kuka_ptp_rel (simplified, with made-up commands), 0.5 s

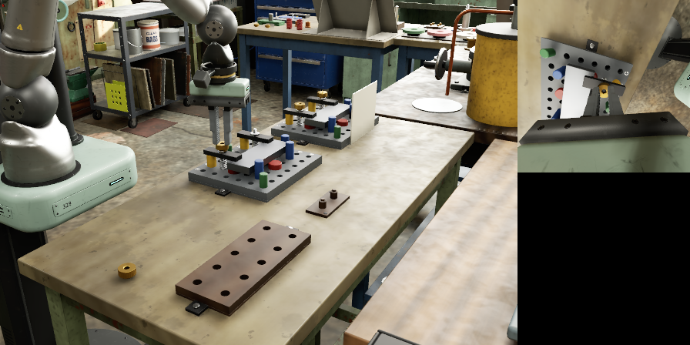R joints -22 11 6 121 -2 48 98, 396 184 89, 0 0 -100, -93 -36 0, 13. Torso joints 462. Base. Camera 1055 -666 483, -51 76 -40, 83 55 -2

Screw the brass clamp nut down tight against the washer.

PTP_REL {A1 -7.53, A2 0.05, A3 -8.36, A4 -0.05, A5 2.57, A6 -0.09, A7 53.22}
GRIP(13.1)
